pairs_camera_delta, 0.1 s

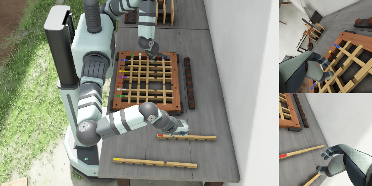R 159 173 1183, 0 65 76, 92 -31 26, 28, tips 13 19 104, 20 60 106, 6 60 106, -9 34 56. L 70 -188 1587, -6 61 79, -4 79 -62, 17, tips 12 -24 104, 20 -54 105, 5 -54 105, -8 -34 55. Base. Camera 1160, 1 -65 -76

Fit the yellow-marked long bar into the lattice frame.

R: position x=+2 y=+0 z=+1 thumb thumb_x=+0 thumb_y=+0 thumb_z=+0 index index_x=+0 index_y=+0 index_z=+0 middle middle_x=+0 middle_y=+0 middle_z=+0 ring ring_x=+0 ring_y=+0 ring_z=+0 | L: position x=+2 y=+1 z=+1 thumb thumb_x=+0 thumb_y=+0 thumb_z=+0 index index_x=+0 index_y=+1 index_z=+0 middle middle_x=+0 middle_y=+0 middle_z=+0 ring ring_x=+0 ring_y=+0 ring_z=+0 | base forward=-8 left=+0 turn_left=+0.0
